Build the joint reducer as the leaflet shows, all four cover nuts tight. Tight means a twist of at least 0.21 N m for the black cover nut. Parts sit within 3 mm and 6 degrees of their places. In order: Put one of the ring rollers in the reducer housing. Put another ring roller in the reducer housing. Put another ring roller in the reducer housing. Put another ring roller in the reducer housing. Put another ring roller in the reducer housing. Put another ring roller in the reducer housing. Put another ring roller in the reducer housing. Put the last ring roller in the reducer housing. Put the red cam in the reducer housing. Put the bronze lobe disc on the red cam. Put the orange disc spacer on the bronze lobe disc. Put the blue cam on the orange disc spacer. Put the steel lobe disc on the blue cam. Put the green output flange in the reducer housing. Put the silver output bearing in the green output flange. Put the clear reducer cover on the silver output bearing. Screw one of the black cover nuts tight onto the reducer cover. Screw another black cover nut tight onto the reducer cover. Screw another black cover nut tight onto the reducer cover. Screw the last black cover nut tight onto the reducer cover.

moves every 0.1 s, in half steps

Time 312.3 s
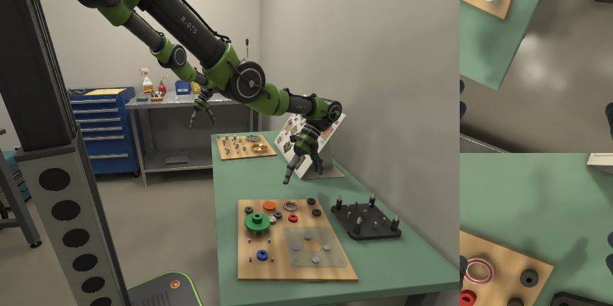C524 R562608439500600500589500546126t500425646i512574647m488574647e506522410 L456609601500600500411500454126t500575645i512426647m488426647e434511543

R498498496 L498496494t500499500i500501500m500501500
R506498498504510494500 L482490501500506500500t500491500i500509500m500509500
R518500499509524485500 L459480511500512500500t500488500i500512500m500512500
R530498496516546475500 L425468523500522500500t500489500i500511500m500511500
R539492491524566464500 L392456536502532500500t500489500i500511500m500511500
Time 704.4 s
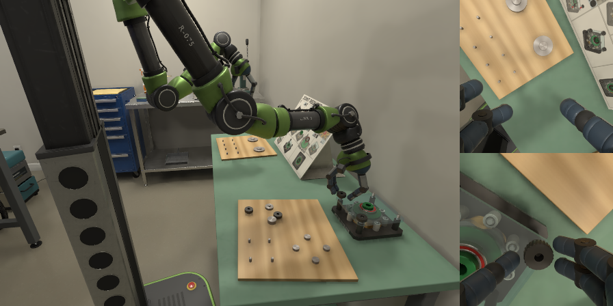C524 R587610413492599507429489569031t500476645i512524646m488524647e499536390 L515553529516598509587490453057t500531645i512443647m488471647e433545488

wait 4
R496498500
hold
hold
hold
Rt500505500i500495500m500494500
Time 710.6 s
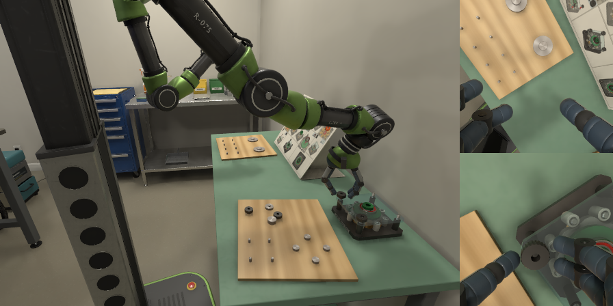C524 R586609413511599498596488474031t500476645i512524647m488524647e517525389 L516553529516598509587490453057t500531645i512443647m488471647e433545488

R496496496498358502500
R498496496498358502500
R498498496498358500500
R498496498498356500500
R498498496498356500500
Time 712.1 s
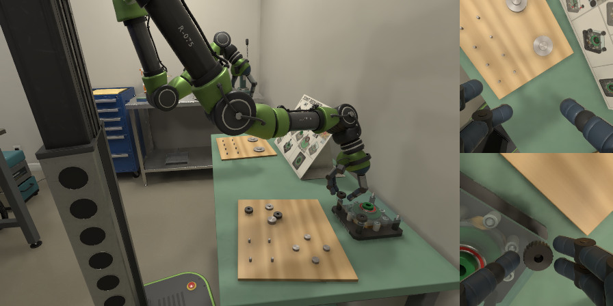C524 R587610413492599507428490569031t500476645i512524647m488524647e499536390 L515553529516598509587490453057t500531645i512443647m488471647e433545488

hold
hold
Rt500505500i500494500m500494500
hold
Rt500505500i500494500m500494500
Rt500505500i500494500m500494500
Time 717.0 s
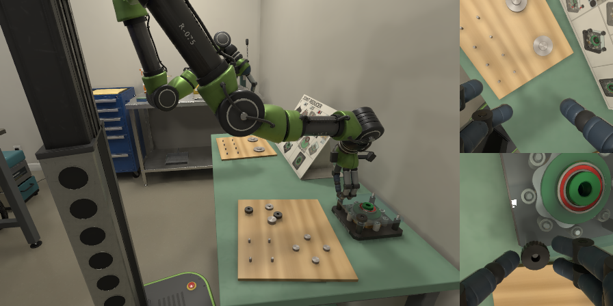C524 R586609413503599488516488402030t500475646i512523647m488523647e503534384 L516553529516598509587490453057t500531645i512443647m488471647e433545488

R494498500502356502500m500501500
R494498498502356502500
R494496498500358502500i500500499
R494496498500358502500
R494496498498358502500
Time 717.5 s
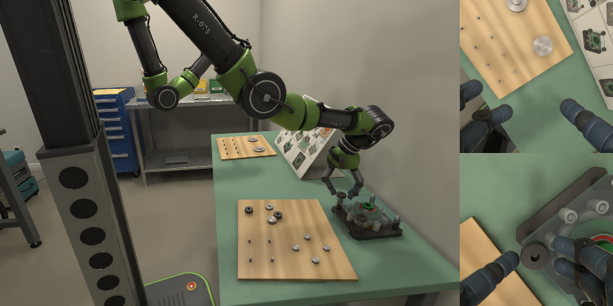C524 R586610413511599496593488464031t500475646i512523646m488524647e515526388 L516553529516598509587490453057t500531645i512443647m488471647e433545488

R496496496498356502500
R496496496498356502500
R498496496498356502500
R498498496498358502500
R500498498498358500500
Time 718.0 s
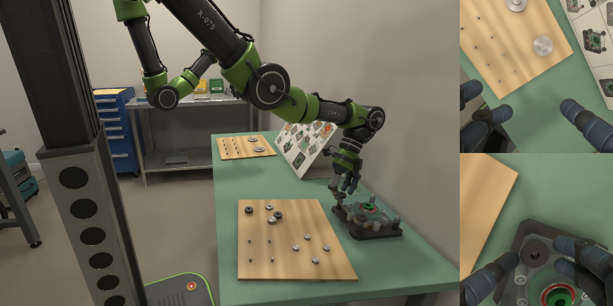C524 R586609413509599507578488562031t500475646i512524646m488524647e518523394 L516553529516598509587490453057t500531645i512443647m488471647e433545488

R498498496498356500500
R498498498498356500500
R500498498498356500500
R500500498498356498500
R500502498498358498500
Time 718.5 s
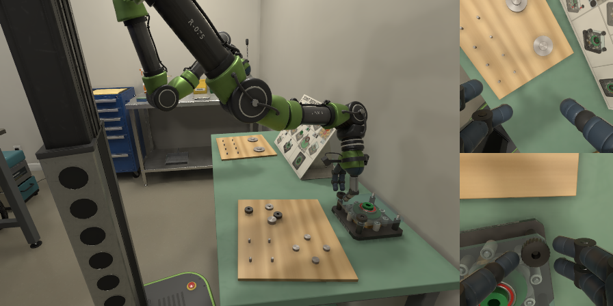C524 R587609413498599511485489598031t500475646i512524646m488524647e508530394 L515553529516598509587490453057t500531645i512443647m488471647e433545488

R500504498498366498500
R500504498498382498500
R500504498500420498500
R498502498500458498500
hold
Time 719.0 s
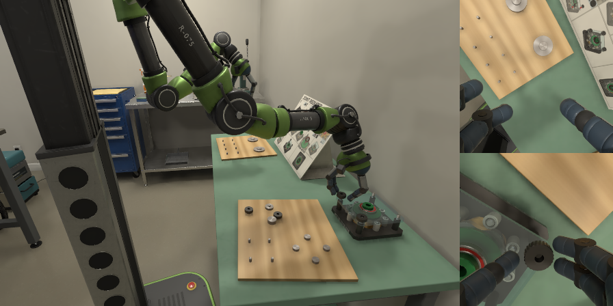C524 R587610413492599507429490569031t500475646i512524646m488524647e499536390 L515553529516598509587490453057t500531645i512443647m488471647e433545488

hold
hold
hold
Rt500505500i500496500m500494500
hold
Rt500505500i500496500m500494500
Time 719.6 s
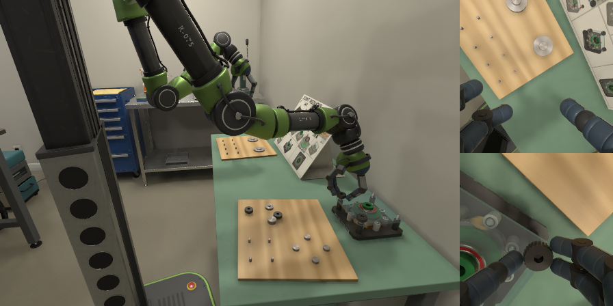C524 R587610413493599507428490569023t500480646i512520646m488519647e499536390 L515553529516598509587490453057t500531645i512443647m488471647e433545488

Rt500505500i500496500m500494500
Rt500501500i500496500m500499499
Rt500501499i500499500m500497499
Rt500506498i500497499m500494498
Rt500511496i500494498m500491497
Rt500513495i500492497m500489496
Ri500492497
R498498498500520500500t500511496i500492497
R498498498500558500500
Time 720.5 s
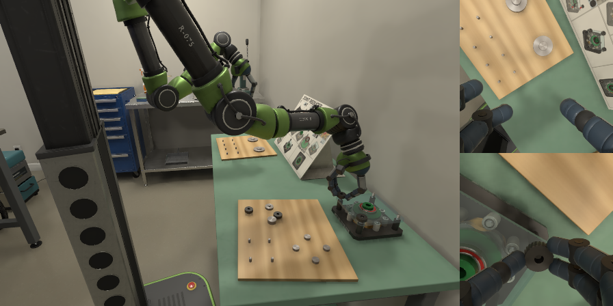C524 R587611413493599508432490573019t500482645i512518646m488518647e499536390 L516553529516598509587490452057t500531645i512443647m488471647e433545488

R496498498500596500500
R496498498500624500500
R496496500500640500500
R496496500500648500500
R496496500500650500500
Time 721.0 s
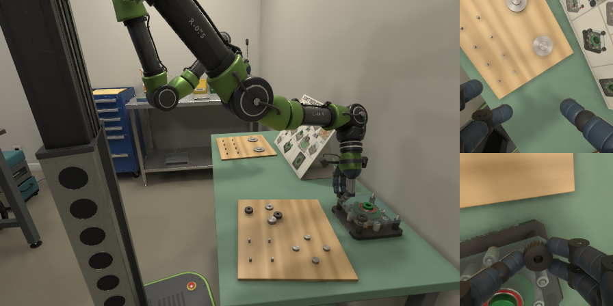C524 R586611413503599511517488598019t500481645i512518646m488517646e509529394 L516553529516598509587490452057t500531645i512443647m488471647e433545488

R496496500500650502500
R496496502500650502500
R496496502500650502500
R498496502500650502500
R498496502502650502500
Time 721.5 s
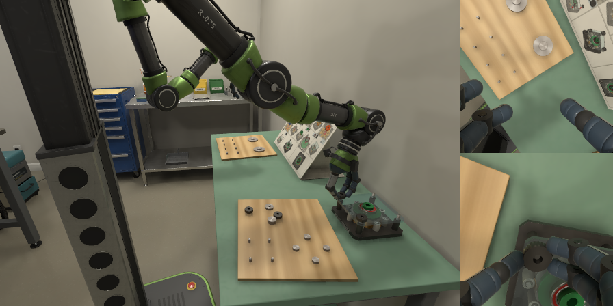C524 R586611413511599503595489530019t500481645i512517646m488517646e519522393 L515553529516598509587490453057t500531645i512443647m488471647e433545488

R500496504502650502500
R500496504502650502500
R502496504502650500500
R502498504504652500500
R502496502504652498500
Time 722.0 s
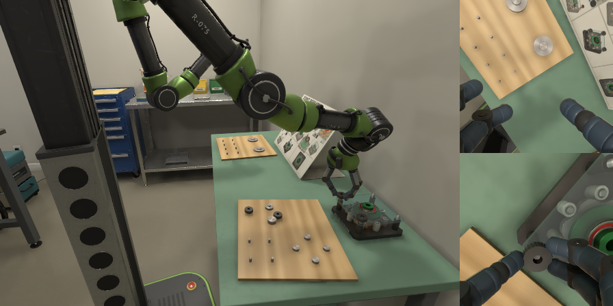C524 R586611413507599491571489431019t500481645i512517646m488517646e515526388 L515553529516598509587490453057t500531645i512443647m488471647e433545488

R504496502504652498500
R504496502502650498500
R504496500502650498500
R504496500502650498500
R504496498502650496500
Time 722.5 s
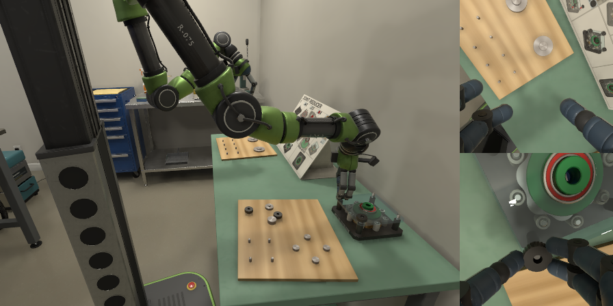C524 R586611414495599489471488405019t500481645i512517646m488517646e502535384 L516553529516598509587490453057t500531645i512443647m488471647e433545488

R504496498502646496500
R502496498502636496500
R502496498502606496500
R502496498500564496500
R502496500500528496500
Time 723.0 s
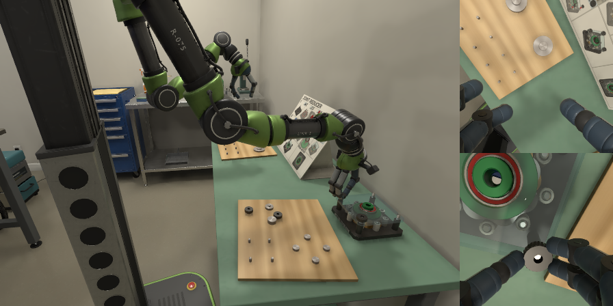C524 R587611413490599495412489453019t500481645i512518646m488517647e494539384 L516553529516598509587490452057t500531645i512443647m488471647e433545488

hold
hold
R500496498
R500496498500498500500t500508497i500494498m500492497
R500494498500486500500t500503499i500498499m500497499
R498492498500466500500t500499500i500501500m500501500
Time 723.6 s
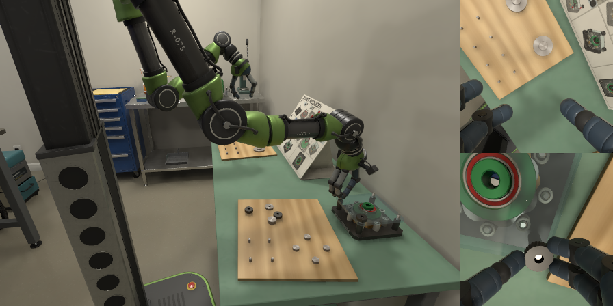C524 R587611413491599495412490453020t500482645i512519646m488518647e494539384 L516553529516598509587490452057t500531645i512443647m488471647e433545488

R496490498500430500500t500498500i500502500m500502500
R496490500500394500500t500497500i500503500m500503500
R496494500500370500500t500497500m500503500
R496496502500360500500
R496496502502358500500
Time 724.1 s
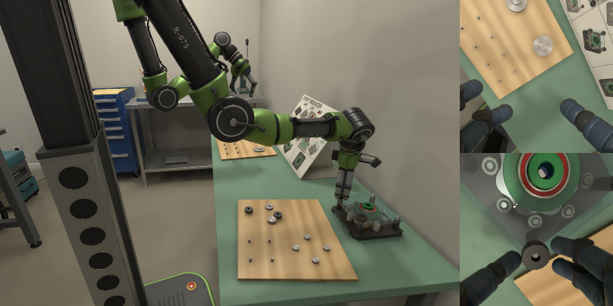C524 R586610413496599489465488407028t500477645i512522646m488522647e499537384 L515553529516598509587490453057t500531645i512443647m488471647e433545488

R496496502502356500500
R496498500502356502500
R496498500502356502500m500501500
R496498498500356502500t500499500i500501500
R494496498500358502500
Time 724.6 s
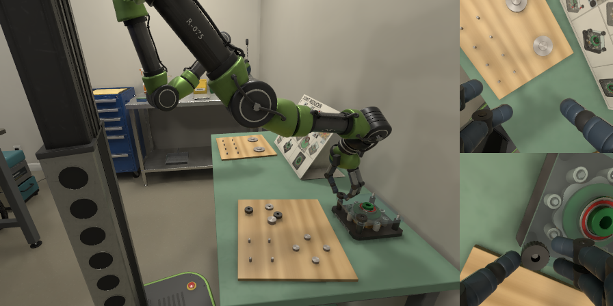C524 R586610413508599491563488423029t500476645i512522646m488523647e511529386 L516553529516598509587490453057t500531645i512443647m488471647e433545488

R494496498500358502500
R494496498500358502500
R496496496500356502500
R496496496498356502500
R498496496498356502500
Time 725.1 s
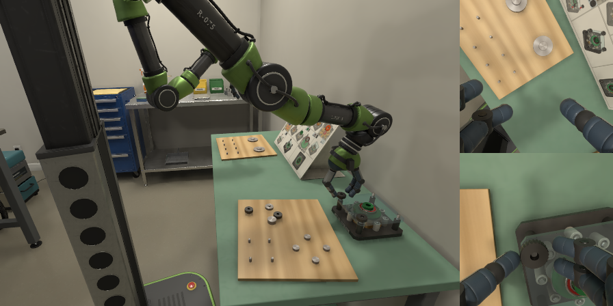C524 R586610413511599502598488516030t500476645i512523646m488523647e519522392 L516553529516598509587490453057t500531645i512443647m488471647e433545488

R498498496498358500500
R498498498498358500500
R498498496498358500500t500499500
R498498498498356500500
R500498498498356498500
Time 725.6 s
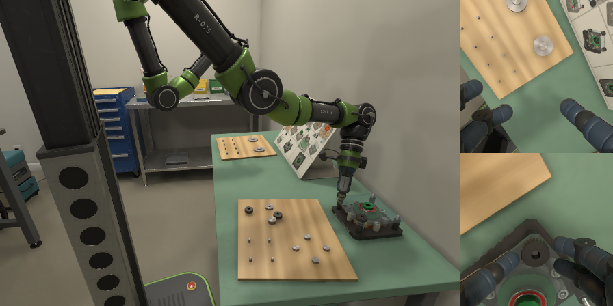C524 R586609413504599511536489592031t500475645i512523646m488523647e513526394 L515553529516598509587490453057t500531645i512443647m488471647e433545488

R500500498498356498500
R500502498498358498500
R500504498498366498500
R500504498498380498500
R500502498500418498500
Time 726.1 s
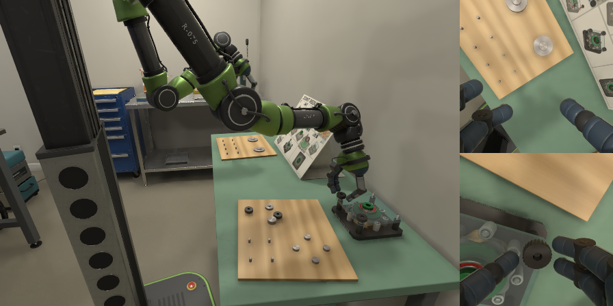C524 R587610413493599508442489581031t500475645i512523646m488523647e501535391 L515553529516598509587490453057t500531645i512443647m488471647e433545488

hold
hold
hold
hold
hold
Rt500505500i500496500m500494499
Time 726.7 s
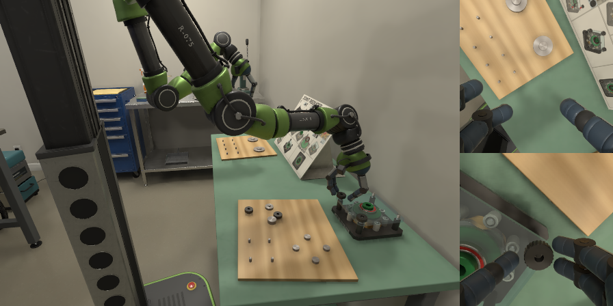C524 R587610413492599507428489569031t500475645i512523646m488523647e499536390 L516553529516598509587490453057t500531645i512443647m488471647e433545488

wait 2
Rt500505500i500496500m500500501
Ri500501500m500501500
Rt500501500i500500501m500499500
Rt500504498i500496499m500495498
R498500500t500508496i500491497m500492497
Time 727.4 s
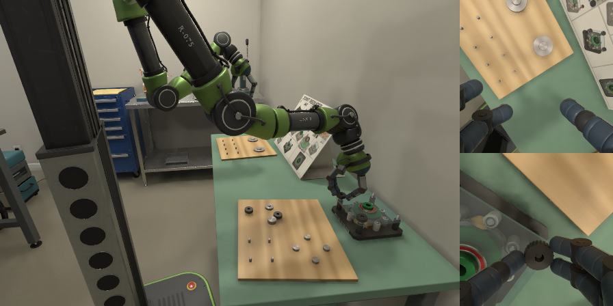C524 R587610413492599507428489569022t500481645i512520647m488520647e499536390 L516553529516598509587490452057t500531645i512443647m488471647e433545488

Rt500509497m500492498
Rt500506498i500494498m500494499
R498498498500520500500
R496498498500558500500
R496498498500596500500
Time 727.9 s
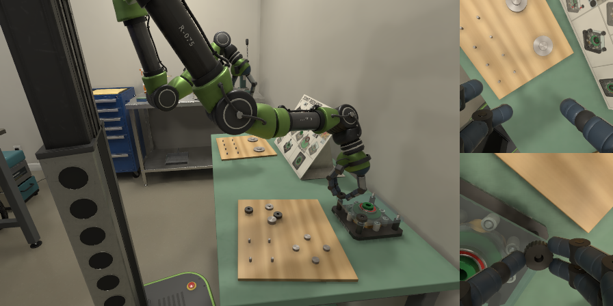C524 R587611413493599508436489576020t500482645i512519646m488518647e500535391 L515553529516598509587490453057t500531645i512443647m488471647e433545488

R496498498500624500500
R494498498500640500500t500508497i500494498m500495498
R494498500498646500500t500509497i500493498m500494498
R494498500498650502500t500511496i500492497
R496498500500650502500m500494498
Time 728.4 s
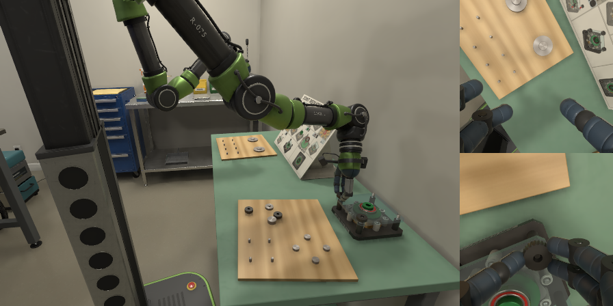C524 R586611413504599511528489595019t500481645i512518646m488517646e511527394 L515553529516598509587490452057t500531645i512443647m488471647e433545488

R496496502500650502500i500493498
R496496502500650502500
R498496504500650502500
R498496504502650502500
R500496504502650502500
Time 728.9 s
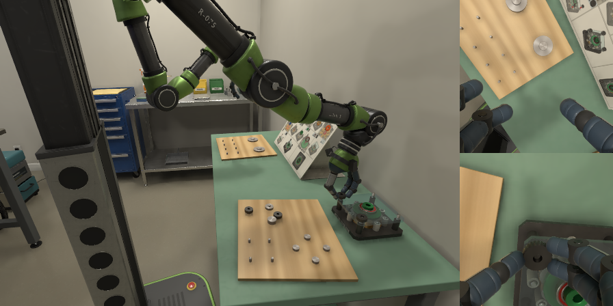C524 R586611413511599501597489520019t500481645i512518646m488517646e519521393 L515553529516598509587490453057t500531645i512443647m488471647e433545488

R500496504504650500500
R502496504504650500500
R502496504504650500500
R504496502502650500500
R504496502502652498500
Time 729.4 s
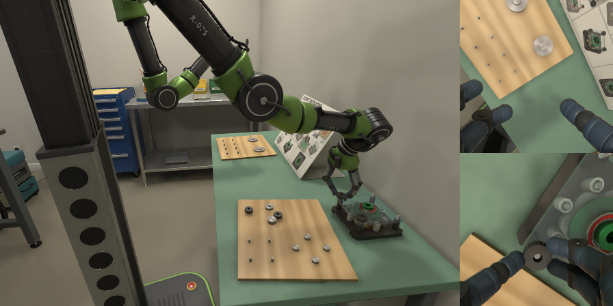C524 R586611413506599491563489423019t500481645i512518646m488517646e512528387 L515553529516598509587490453057t500531645i512443647m488471647e433545488

R504496502502652498500
R504496500504652496500
R504496498504650496500
R504496498502650496500
R504496498502646496500
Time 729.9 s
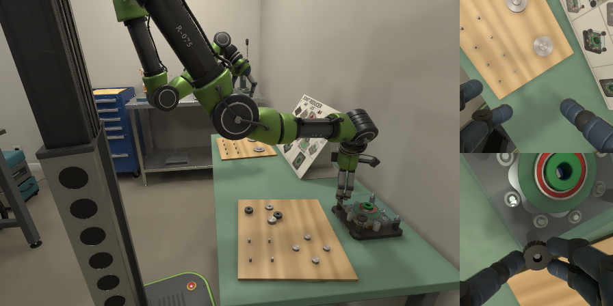C524 R586611414494599489461488409019t500481645i512518646m488517646e499537384 L516553529516598509587490453057t500531645i512443647m488471647e433545488

R504496496502636496500
R504496498502606496500
R502496498500564496500
hold
Rt500507498i500495498m500497499
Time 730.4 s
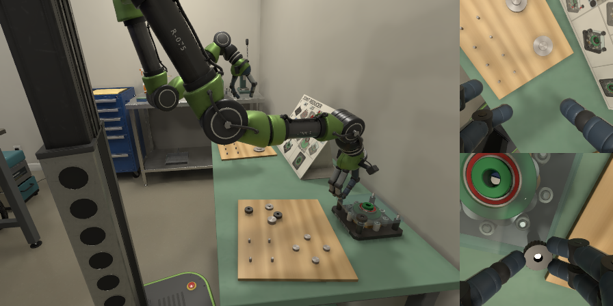C524 R587611414490599495412489453019t500482645i512518646m488517646e494539385 L516553529516598509587490452057t500531645i512443647m488471647e433545488

R500496498500502498500m500496499
Rt500508497i500493497m500495498
Rt500509497i500492497m500493498
Rt500508497i500493498m500494498
R500496498500498500500t500506498i500495499m500496499
R500496498500486500500t500502500i500499500m500499500
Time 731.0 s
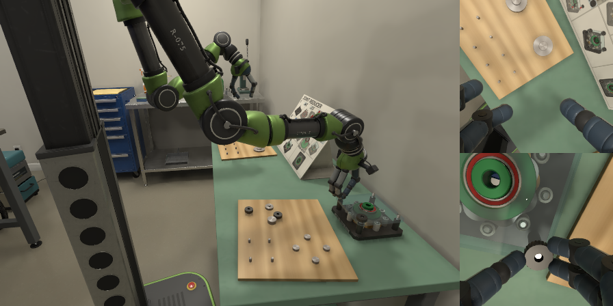C524 R587611414491599495412490453020t500482645i512519646m488518647e494539385 L516553529516598509587490453057t500531645i512443647m488471647e433545488

R498494498500466500500t500499500i500501500m500501500
R496494498500432500500t500498500i500502500m500502500
R496492500500398500500t500497500i500503500m500503500
R496496500500376500500i500502500m500503500
R496496502502368500500t500499500
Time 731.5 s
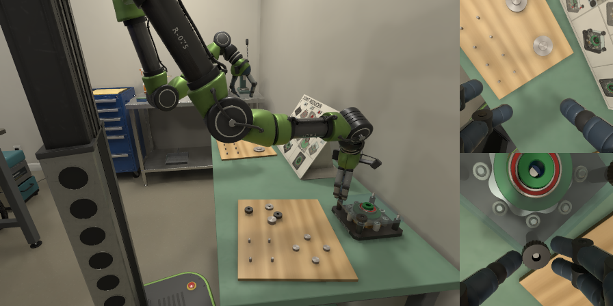C524 R586610413495599489454488412027t500478645i512522647m488522647e497538384 L516553529516598509587490452057t500531645i512443647m488471647e433545488

R496498502502366500500
R496498500506364500500t500500499
R496500498514364503500
R498500496523366508500
R498502498519376511500
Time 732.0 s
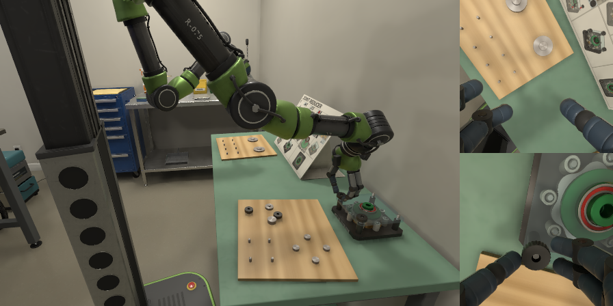C524 R586610413502600496548496412027t500477644i512522646m488522647e510531384 L515553529516598509587490453057t500531645i512443647m488471647e433545488

R498502498513392507500
R496500498504428504500
R496498500502462502500
hold
hold
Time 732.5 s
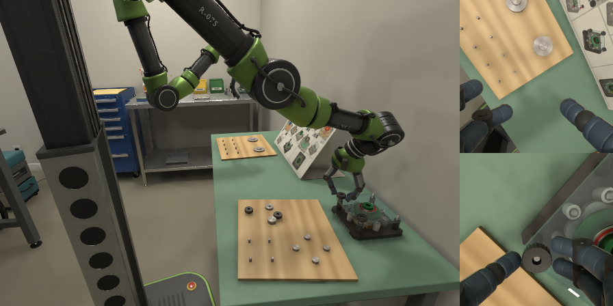C524 R586611413500600501579500439028t500477644i512522646m488522647e522521387 L516553529516598509587490452057t500531645i512443647m488471647e433546488

Rt500500501i500501500m500501500
Rt500499501
R498498498
R498500498t500499500i500501500
Rt500499500
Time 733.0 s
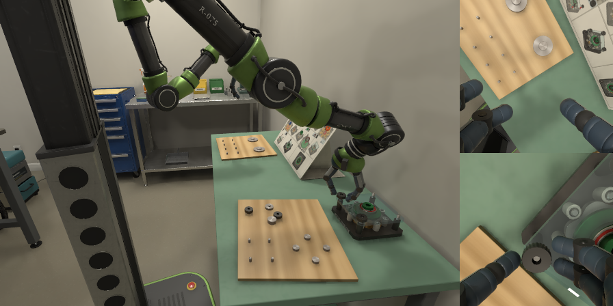C524 R586611413500600500579500439030t500476645i512523647m488523647e522520387 L516553529516598509587490453057t500531645i512443647m488471647e433545488

R496502498
hold
R496502500
R498502500
R496504500
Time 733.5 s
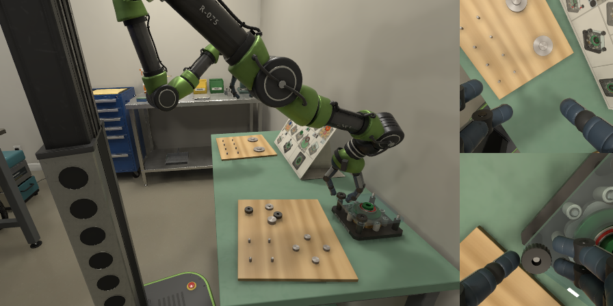C524 R586612413500600500579500439030t500476645i512523646m488523646e523519387 L515553529516598509587490452057t500531645i512443647m488471647e433545488

R496498498
Ri500501500m500501500
hold
Rm500501500
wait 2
Rt500504500i500496500m500496500
